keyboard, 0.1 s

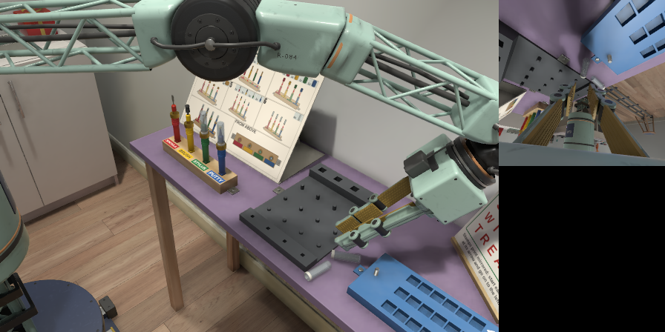R 200 565 550, -63 77 13, -20 0 -98, 31. Camera 637, 1 59 80, 100 -1 0

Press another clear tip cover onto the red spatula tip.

> d3 f5 s1
